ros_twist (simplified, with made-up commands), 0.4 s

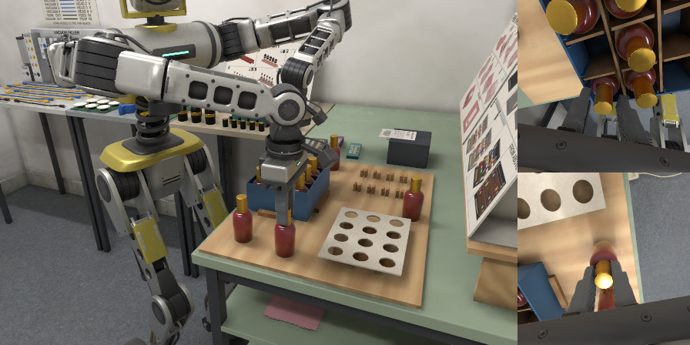R 527 -63 96, 0 0 -100, 38 -93 0, 21. L 314 160 102, -24 4 -97, -14 -99 0, 35. Base. Camera 960 -537 478, -66 62 -42, 69 72 -3

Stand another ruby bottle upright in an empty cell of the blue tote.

right_twist: {linear: {x: -0.001, y: 0.001, z: 0.126}, angular: {x: 0.00, y: 0.00, z: 0.00}}
right_gripper: {position: 0.000}
left_twist: {linear: {x: 0.016, y: 0.061, z: 0.122}, angular: {x: 0.00, y: -0.10, z: 0.20}}
left_gripper: {position: 0.035}
cmd_vel: {linear: {x: 0.000, y: 0.000}, angular: {z: 0.000}}
